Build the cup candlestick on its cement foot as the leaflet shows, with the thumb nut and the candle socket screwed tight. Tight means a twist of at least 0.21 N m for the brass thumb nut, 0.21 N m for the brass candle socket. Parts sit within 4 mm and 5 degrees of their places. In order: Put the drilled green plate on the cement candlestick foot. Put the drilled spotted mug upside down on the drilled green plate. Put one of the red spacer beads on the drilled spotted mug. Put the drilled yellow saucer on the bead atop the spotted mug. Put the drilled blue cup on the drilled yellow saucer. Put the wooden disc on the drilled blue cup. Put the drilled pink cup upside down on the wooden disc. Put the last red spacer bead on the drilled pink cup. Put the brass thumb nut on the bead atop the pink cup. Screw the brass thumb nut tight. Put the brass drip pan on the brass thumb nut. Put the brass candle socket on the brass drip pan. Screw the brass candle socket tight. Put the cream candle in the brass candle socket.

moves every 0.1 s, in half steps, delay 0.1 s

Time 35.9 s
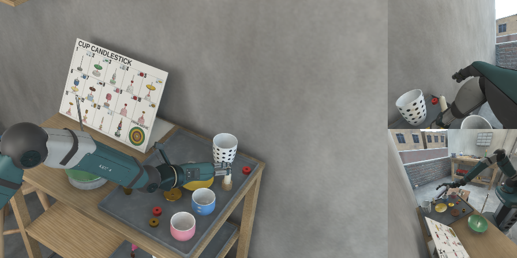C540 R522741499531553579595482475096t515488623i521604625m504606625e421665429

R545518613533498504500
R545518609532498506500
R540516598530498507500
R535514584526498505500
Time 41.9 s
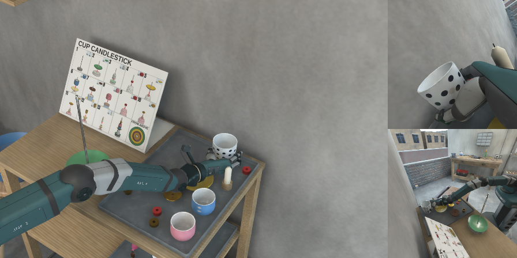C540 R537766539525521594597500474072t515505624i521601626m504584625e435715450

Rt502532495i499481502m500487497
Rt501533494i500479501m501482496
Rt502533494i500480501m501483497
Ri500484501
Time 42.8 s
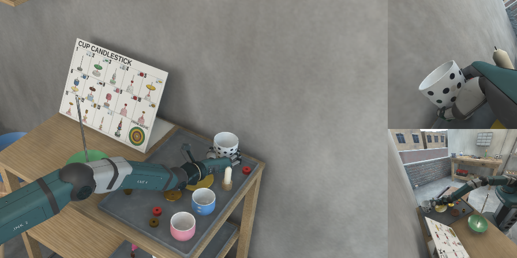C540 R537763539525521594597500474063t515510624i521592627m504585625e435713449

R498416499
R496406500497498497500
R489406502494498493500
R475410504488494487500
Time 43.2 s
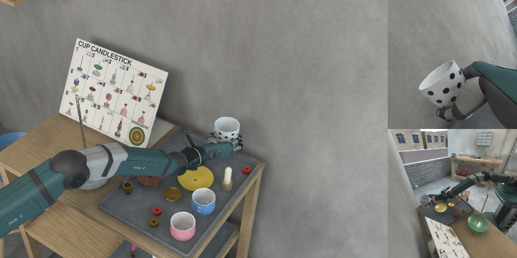C540 R536745539525522594597498475063t515510624i521592627m504585625e433701448

R462416505479492482500
R447426504473490475500
R436434506469488469500
R429440508466486466500
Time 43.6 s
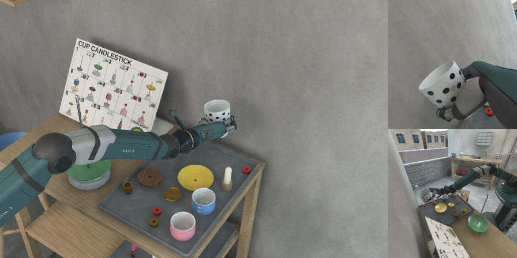C540 R526728539524535591596476484063t515510624i521592627m504585625e425681445

R424444508463486463500
R425448506463486463500
R423450506463486463500
R423452506463486461500
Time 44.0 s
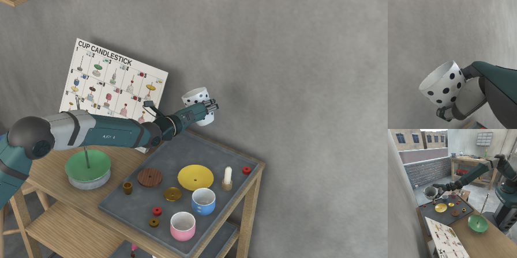C540 R510717539528551582586449503063t515510624i521592627m504585625e415667441

R423452506464486459500
R424454504464486459500
R425456502466488460500
R425456500466488460500
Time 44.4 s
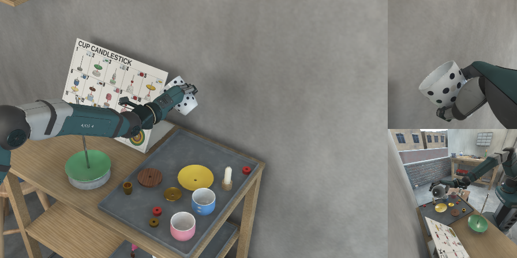C540 R497709539537559572568431523063t515510624i521592627m504585625e407659437

R428458499467488458500
R429458497467488458500
R431460496467490458500
R432460494469490457500
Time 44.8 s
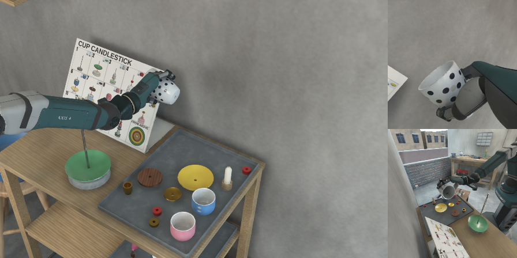C540 R483700537551562560542421545063t515510624i521592627m504585625e397651431

R434460493470490455500
R437460491470492455500
R439458492470492455500
R440458490472492455500
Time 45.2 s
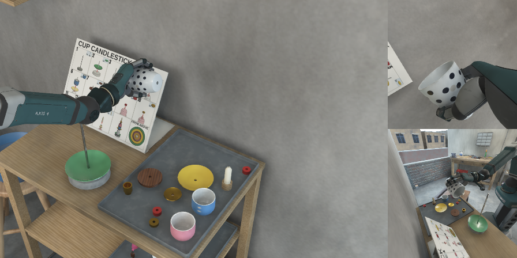C540 R470692534567554552512424564063t516510624i521592627m504585625e388646424

R440458488472494455500
R444458485473494453500
R445460486475494452500
R444464485475494452500
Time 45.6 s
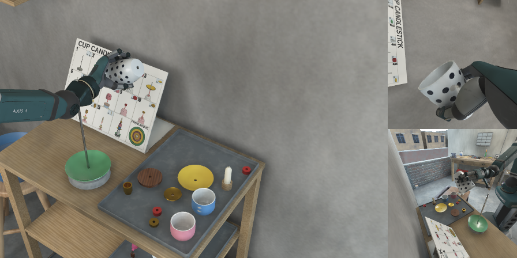C540 R457681531582534546481441579063t516510624i521592627m504585625e378641415

R441468487475494452500
R438474483476494450500
R436482483478494451500
R432488481480494452500
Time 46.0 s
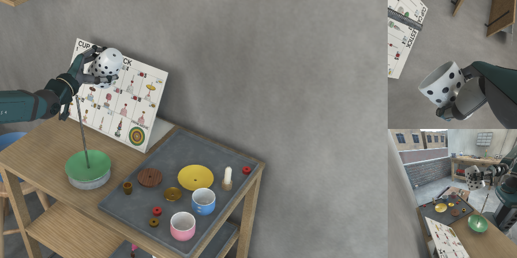C540 R446675527588514545463463585063t516510624i521592627m504585625e374640409

R432494483483494455500
R432500483484494458500
R435510486485494460500
R445532488488494468500
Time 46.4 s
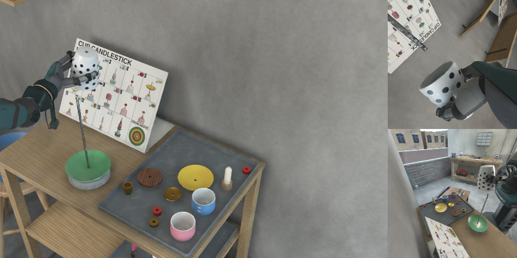C540 R432674523587490548451489586063t516510624i521592627m504585625e369639401

R460556492494496476500
R478576496496498488500
R494586500
R499588502
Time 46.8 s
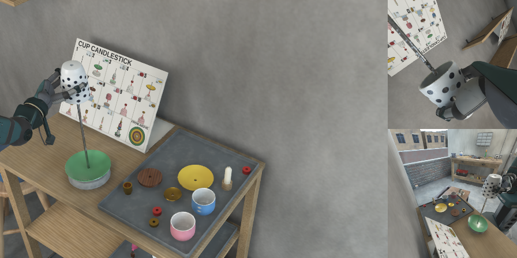C540 R425688522584479551448500585063t516510624i521592627m504585625e371639406

R500584500500500500500
R500568500
R501546498
R501524498
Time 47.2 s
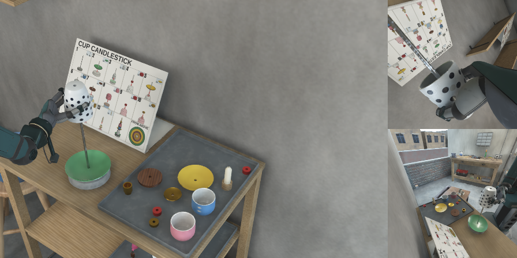C540 R424702522583479551448500585063t516510624i521592627m504585625e374641416

hold
hold
Rt500532494m500482496
R500500500
R501508498502500501500
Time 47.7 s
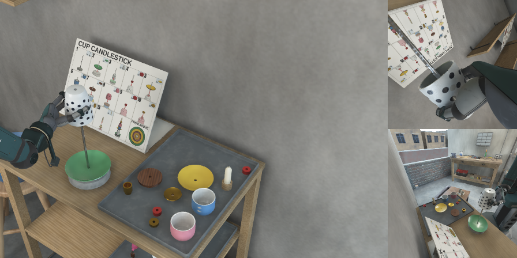C540 R425704522584479551448500585063t516510624i521592627m504585625e375642419

R501518498503500499500
R503522499
R503520499
R501516498
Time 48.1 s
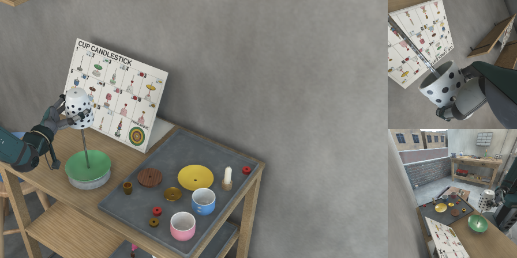C540 R425707522584478551448499585063t516510624i521592627m504585625e377643422

R501516498
hold
R500502500
hold
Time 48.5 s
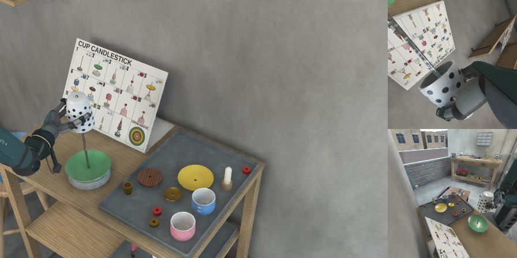C540 R425710522584478550448499586063t516510624i521592627m504585625e378644425

hold
R501510498
R501520498
R500524500
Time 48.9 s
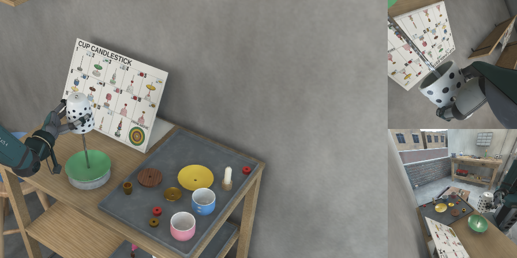C540 R425713522584478551448499586063t516510624i521592627m504585625e379645427

R500522500
R500522500
R500520500
hold
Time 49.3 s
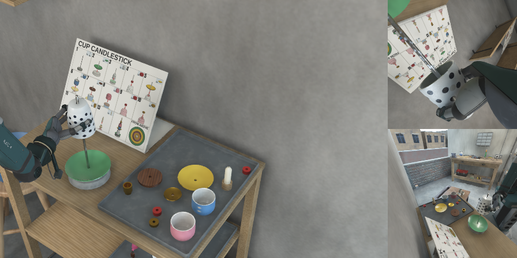C540 R425717522584478551448499585063t516510624i521592627m504585625e380647431

hold
R501500498
hold
R500502500t499530495i500489501m500487498
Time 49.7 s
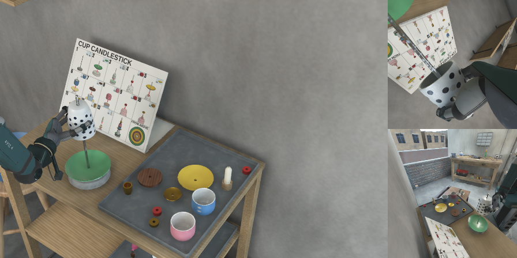C540 R425718522584478551448499585063t516511624i521592627m504585625e381647432

R500520500t499525496i500492501m500488498
R500542500t498522497i500494501m500489498
R500566500499500502500t499519498i500495501m500487498
R501578498498500506500t499517499i500495501
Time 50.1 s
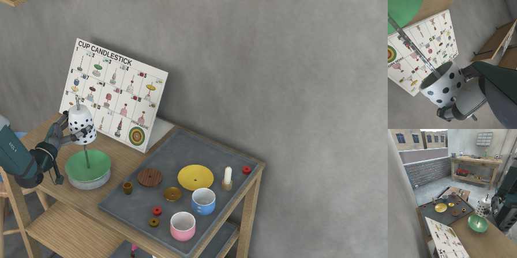C540 R425724522584479551448499585064t515511624i522594627m504586625e382649436

R501578498494500511500t500516499i500495501
R500570500490498515500t500515499i499496501
R498562499489498519500m501488499
R498558499487500523500t500515499
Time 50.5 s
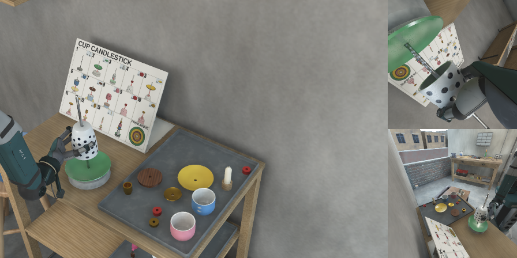C540 R425741522585488552448499585065t515510624i521595627m504585625e386657447

R500556500487500523500t500514499
R501554498488500521500
R501546498491500514500
R498532499495500507500i500497500m500490498
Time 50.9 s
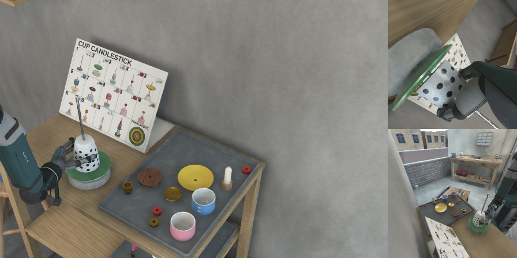C540 R425753522585506552448499585064t515510624i521594627m505584626e388660450

R498516499
R500504500
hold
hold
R500502500t501510500m500492499
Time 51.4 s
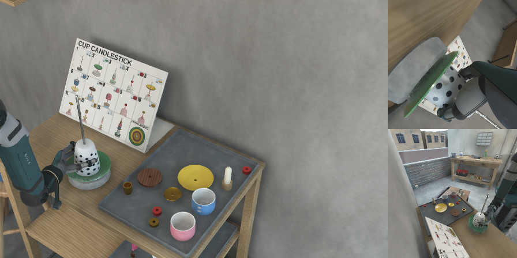C540 R425756521585507552448499585063t514511624i521593627m504584626e389662452

Rt500503500i500499500m500497500
Rt500499500i500501500m500501500
R500500500t500497500i500503500m500503500
Rt501495500i500505500m500505500
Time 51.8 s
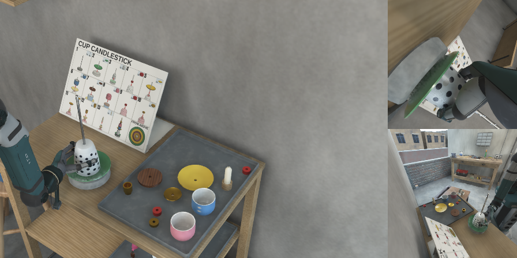C540 R425756522585508552448499585066t514509624i521594627m504586626e389662453

Rt501482500i500508498m500520499
Rt501481499i500508498m500520499
Rt501485498m500514499
Ri500503499
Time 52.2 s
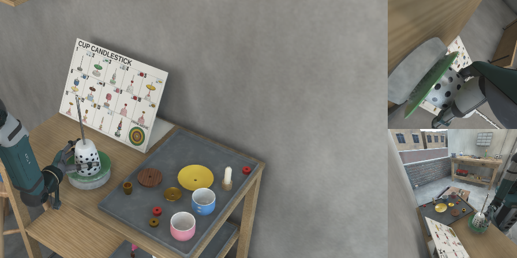C540 R425757522585508552448499585096t515491624i521604625m504605625e389662453

Rt500498499
hold
Ri500502499
hold
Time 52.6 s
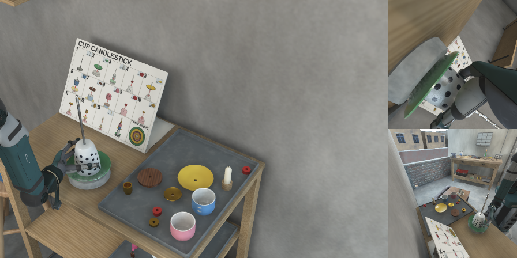C540 R425756522585508552448499585096t515488623i521603625m504607625e389662453

hold
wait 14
R491480495
R483458489497498501500
R472440483492496504500
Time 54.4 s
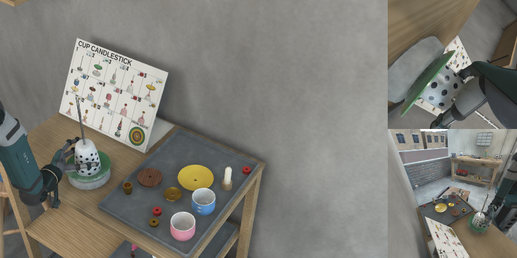C540 R423754521585508553447499585096t515488623i521601626m504607625e388661451

R464436482485494507500
R457440484477492511500
R457450484472492513500
R466464489474494512500
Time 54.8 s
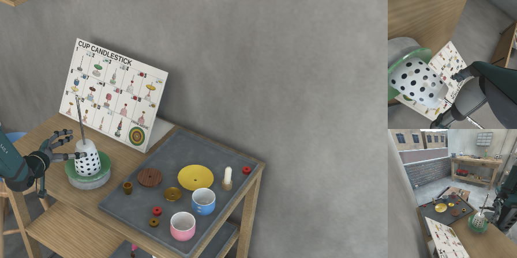C540 R415742517581519555443507582096t515488623i521601626m504607625e379647433

R477478493479496509500
R488490498
hold
hold
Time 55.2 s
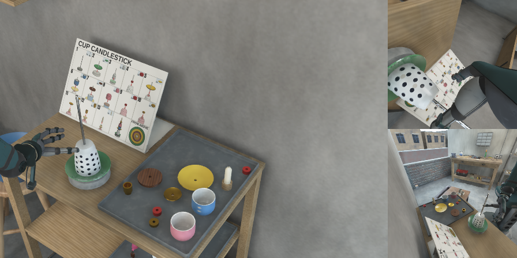C540 R411738516579530554441514579096t515488623i521601626m504607625e374642418

hold
R500498500
hold
hold
hold
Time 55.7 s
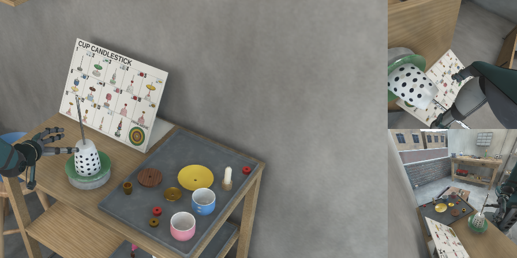C540 R411738516579530554441514579096t515488623i521602626m504607625e374641418

Rm500499500
Ri499504498m500487501
Ri497504498m500456488
Ri495504498m502442464
Rm502457455
Rm502481466
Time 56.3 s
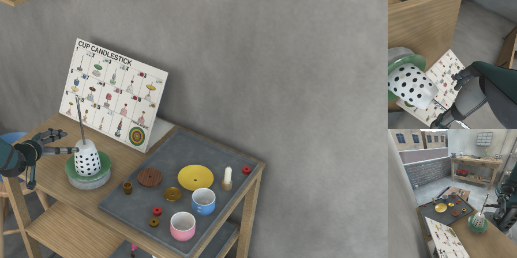C540 R411738516579530554441514579074t515488623i517601625m505553602e374641418

hold
Rm500498493
Rm500499495
hold
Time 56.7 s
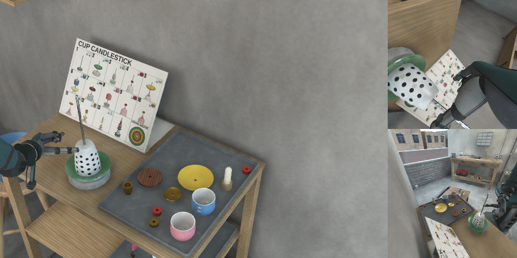C540 R411738516579530554441514579070t515488623i516602625m506544577e374641418

hold
R512492485499506508500t500508502i499496501
R526482469501514515500t500518502i499489501
R542468451504522525500i500490500
